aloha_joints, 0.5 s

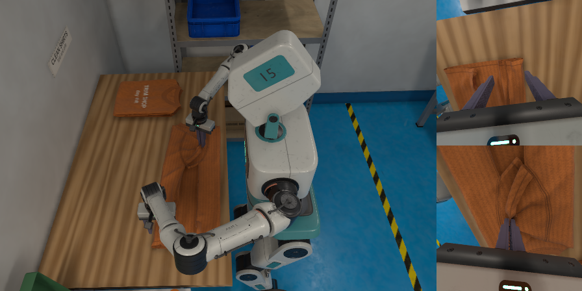R joints 92 78 -114 127 -103 72 -11, 326 -332 791, 0 0 -100, 89 -46 0, 3. L joints 102 33 -114 100 -83 71 -26, 464 148 849, 1 1 -100, 100 1 1, 81. Torso joints 327. Base. Camera 229 761 2071, 1 -64 -76, -100 1 -2
[1.783, 0.570, -1.989, 1.738, -1.450, 1.247, -0.449, 0.63, 1.602, 1.359, -1.989, 2.215, -1.804, 1.263, -0.198, 0.03, 0.327, 0.000, 0.000, 0.000]

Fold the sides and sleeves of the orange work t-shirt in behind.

[1.782, 0.570, -1.988, 1.738, -1.450, 1.248, -0.449, 0.63, 1.598, 1.364, -1.990, 2.228, -1.814, 1.262, -0.187, 0.18, 0.327, 0.000, 0.000, 0.000]
